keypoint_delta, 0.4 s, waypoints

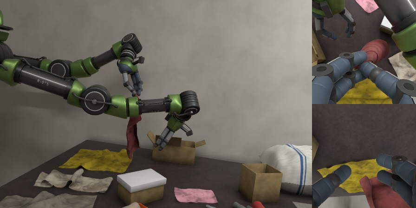R 47 323 1061, -47 88 10, -21 0 -98, 32, tips 0 -25 145, 12 24 147, -12 24 146. L -75 113 1053, 36 89 -27, -59 0 -81, 0, tips 0 2 144, 12 -5 148, -12 0 146. Camera 444, 1 14 99, 100 -8 0

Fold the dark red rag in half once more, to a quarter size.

R500500500501500504499500495t500500500i500500500m500500500 L500500500t500480488i500521488m500517490
